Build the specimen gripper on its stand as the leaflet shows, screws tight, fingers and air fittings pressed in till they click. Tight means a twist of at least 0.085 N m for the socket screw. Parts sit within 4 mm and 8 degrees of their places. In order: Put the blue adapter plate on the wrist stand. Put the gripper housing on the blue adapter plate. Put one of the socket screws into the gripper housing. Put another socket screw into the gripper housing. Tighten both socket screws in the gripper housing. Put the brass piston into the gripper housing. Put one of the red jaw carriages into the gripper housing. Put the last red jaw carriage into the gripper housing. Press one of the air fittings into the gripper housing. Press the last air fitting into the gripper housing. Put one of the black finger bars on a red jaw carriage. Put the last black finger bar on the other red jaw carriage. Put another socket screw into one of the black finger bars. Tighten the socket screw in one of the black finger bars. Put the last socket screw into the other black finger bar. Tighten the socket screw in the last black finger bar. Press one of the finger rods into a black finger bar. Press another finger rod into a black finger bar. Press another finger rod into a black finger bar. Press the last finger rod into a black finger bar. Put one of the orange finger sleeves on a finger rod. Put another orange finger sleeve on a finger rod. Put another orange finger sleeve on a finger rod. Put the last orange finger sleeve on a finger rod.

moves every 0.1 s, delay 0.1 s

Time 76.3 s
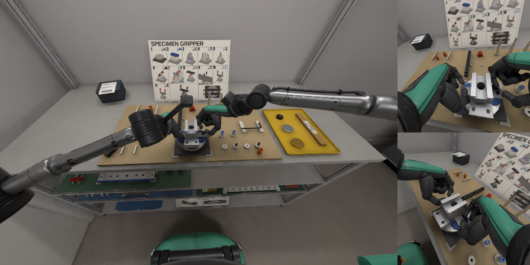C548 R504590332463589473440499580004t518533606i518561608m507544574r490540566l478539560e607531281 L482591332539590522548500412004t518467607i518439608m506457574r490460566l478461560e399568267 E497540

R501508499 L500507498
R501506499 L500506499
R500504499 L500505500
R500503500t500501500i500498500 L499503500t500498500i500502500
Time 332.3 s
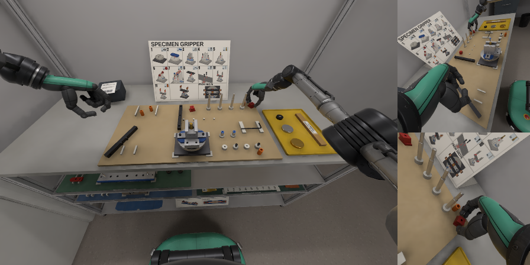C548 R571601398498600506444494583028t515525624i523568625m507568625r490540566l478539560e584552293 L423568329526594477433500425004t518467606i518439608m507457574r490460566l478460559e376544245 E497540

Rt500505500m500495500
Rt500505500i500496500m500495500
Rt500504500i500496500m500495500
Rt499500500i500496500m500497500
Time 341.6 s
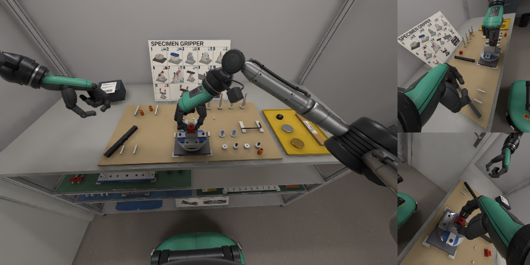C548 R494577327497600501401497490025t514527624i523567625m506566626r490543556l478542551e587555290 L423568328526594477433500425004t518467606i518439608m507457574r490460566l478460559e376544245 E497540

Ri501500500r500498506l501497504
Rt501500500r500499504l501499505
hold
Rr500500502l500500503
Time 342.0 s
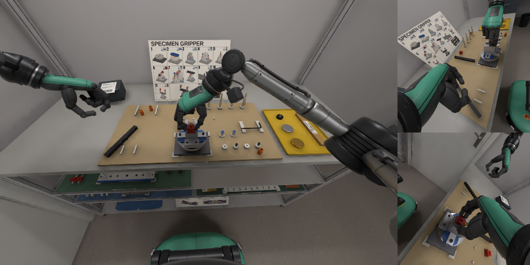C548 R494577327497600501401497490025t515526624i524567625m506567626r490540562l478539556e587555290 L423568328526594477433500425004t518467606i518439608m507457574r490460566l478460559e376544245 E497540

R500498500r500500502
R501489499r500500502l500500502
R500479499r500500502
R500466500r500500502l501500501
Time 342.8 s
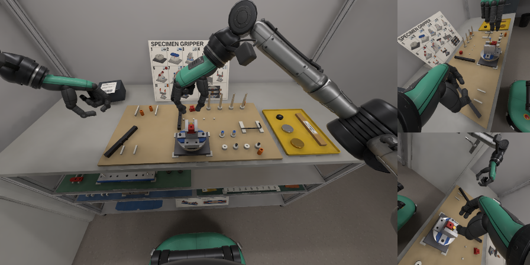C548 R494556326497600501401497490025t515526624i524567625m506567626r490540566l479539560e585547294 L423568329526594477433500425004t518467606i518439608m507457574r490460566l478460559e376544245 E497540

R500474500
R500487500
R500496500
hold
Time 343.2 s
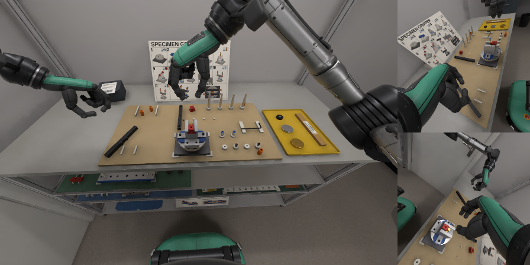C548 R494546326497600501401497490025t515526624i524567625m506567626r490540566l479539560e582541296 L423568329526594477433500425004t518467606i518439608m507457574r490460566l478460559e376544245 E497540

hold
B502500500
B509501500
B518501500
B525501500
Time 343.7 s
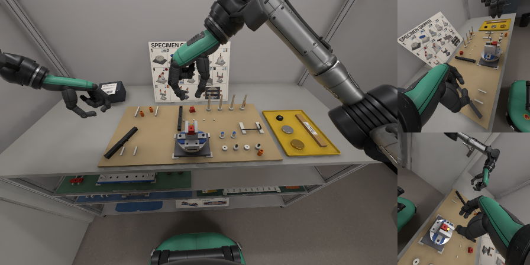C548 R494546326497600501401497490025t515526624i524567625m506567626r490540566l479539560e582541296 L423567329526594477433500425004t518467606i518439608m507457574r490460566l478460559e376544245 E497540

B529502501
B529502501
B524501500
B516501500
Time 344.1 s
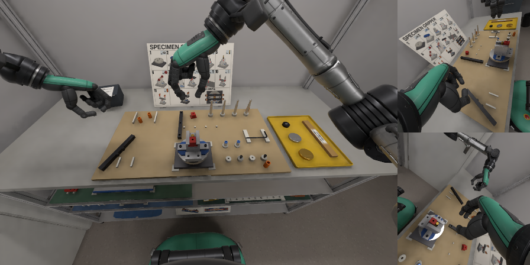C549 R494547326497600501401497490025t515526624i524567625m506567626r490540566l479539560e583541294 L423568328526594477433500425004t518467606i518439608m507457574r490460566l478460559e376544242 E497540

B508501500
hold
hold
hold
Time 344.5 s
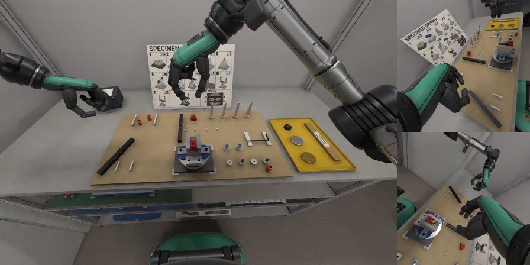C548 R494546326497600501401497490025t515526624i524567625m506567626r490540566l479539560e582541296 L423568329526594477433500425004t518467606i518439608m507457574r490460566l478460559e376544245 E497540

hold
R500500501
hold
hold
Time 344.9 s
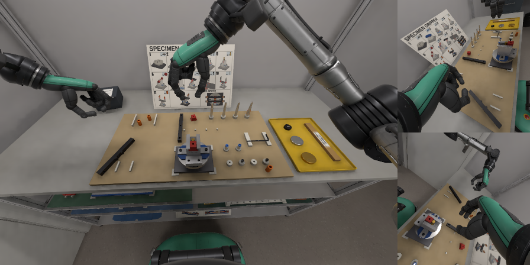C548 R494547326497600501401497490025t515526624i524567625m506567626r490540566l479539560e582541296 L423568329526594477433500425004t518467606i518439608m507457574r490460566l478460559e376544244 E497540

hold
Lt500503505i499495506m499500505
Lt500515514i499483515m499496522
Lt501532517i501467516m498475542
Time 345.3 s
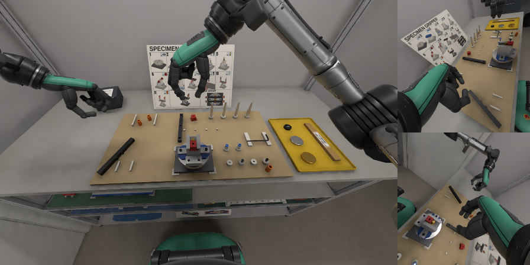C548 R494546326497600501401497490025t515526624i524567625m506567626r490540566l479539560e582541296 L423568329526594477433500425008t518469610i517436613m506457577r490460566l478460559e376544245 E497540

Lt498537511i505463508m499450544
Lt498529502i505478501m499444526
Lt497515499i505490499m502465507
Li503496499m502482500
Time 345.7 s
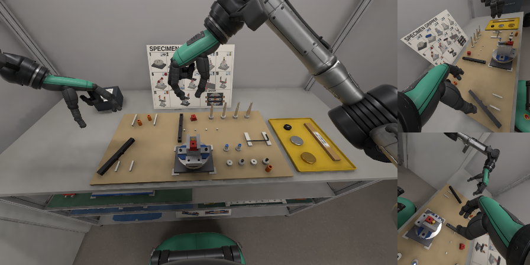C548 R494546326497600501401497490025t515526624i524567625m506567626r490540566l479539560e582541296 L423568329526594477433500425093t516508624i521398625m504404626r490460566l478460559e376544245 E497540

Lt499502500
Lt500501500
hold
hold
hold
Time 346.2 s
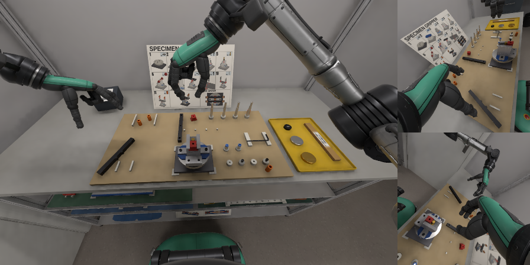C548 R494546326497600501401497490025t515526624i524567625m506567626r490540566l479539560e582541296 L423568329526594477433500425096t515512623i524394624m506393626r490460566l478460559e376544245 E497540

hold
R510502499499503500500 L507502504501501501500t500491501i500508501m500505499
R521506497497507500500 L516506509502503501500t500486501i500513501m500510499
R534509496495511500500 L527509514503506502500t500485501i500514501m500512500
R543511496494514500500 L534511518504507503500t500487500i500512500m500513500
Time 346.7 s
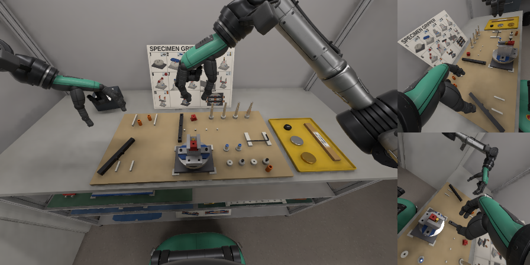C548 R500548325497600498400497497025t515526624i524567625m506567626r490540566l479539560e587542294 L428570331524595478431500428083t515501624i524405625m506401625r490460566l478460559e378545247 E497540

R548513495493515500500 L538513521504507503500t500487500i500512500m500513500
R549514494493516500500 L539514522505508503500t500486500i500511500m500512500
R550513494493516500500e541500463 L539514522505508503500t500487500i500512500m500512500
R550513494493516501500 L539514522506508503500t500490500i500512500m500512500
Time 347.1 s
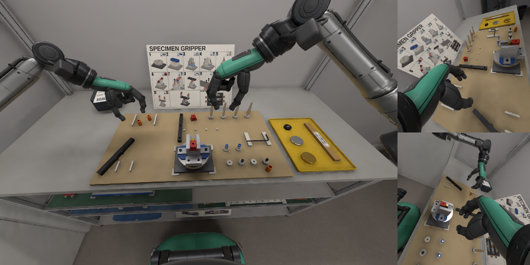C548 R520554323495599489402497521025t515526624i524567625m506567626r490540566l479539560e603546282 L444576341517597481423501436052t515485624i524420626m506417625r490460566l478460559e385551260 E497540

R550513494493516501500 L540514521506508503500t500492500i500506500m500512500
R550513493493516501500 L540514521506508503500t500498500i500505500m500505500
R550513494493516502500 L539515522506508502500t500498500m500504500e527503525
R549514494493516503500 L538514522506508502500t500494499i500506499m500503499r500500499l501500500
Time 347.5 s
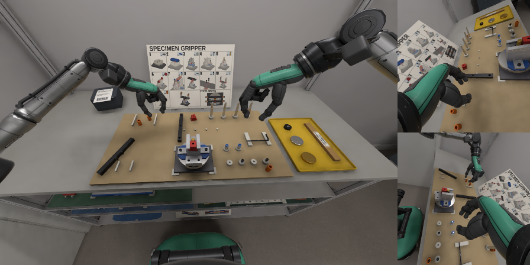C548 R542560320489598481410498544025t515526624i524567625m506567626r490540566l479539560e619544264 L460582350511599487415502447033t515477624i524430626m506429625r490460566l478460559e396555272 E497540

R548513494494515503500 L538514522506507502500t500499500i500501500m500502500r501500500
R545512494495514503500 L539515522506507502500t500494499i500503500m500503500r500500499
R535509495496511502500 L539514522506508502500t500502500i500498500m500500501r500500501
R524506497497508501500 L538514521506508501500
